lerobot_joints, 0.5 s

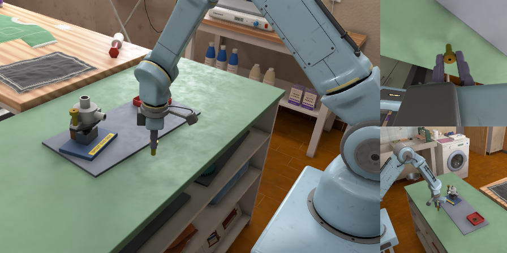R joints -3 42 2 112 -10 29 -41, 534 34 60, 0 0 -100, 64 -77 0, 21. Torso joints 480. Base. Camera 72 658 586, 43 -74 -52, -84 -54 9
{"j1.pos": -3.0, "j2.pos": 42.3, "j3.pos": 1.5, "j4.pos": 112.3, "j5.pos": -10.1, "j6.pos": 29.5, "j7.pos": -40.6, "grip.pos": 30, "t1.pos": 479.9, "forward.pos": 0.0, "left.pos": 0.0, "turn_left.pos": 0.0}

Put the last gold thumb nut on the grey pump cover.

{"j1.pos": 6.3, "j2.pos": 39.8, "j3.pos": 14.5, "j4.pos": 98.4, "j5.pos": -27.0, "j6.pos": 50.4, "j7.pos": -85.9, "grip.pos": 22, "t1.pos": 480.6, "forward.pos": 0.0, "left.pos": -0.2, "turn_left.pos": 0.0}
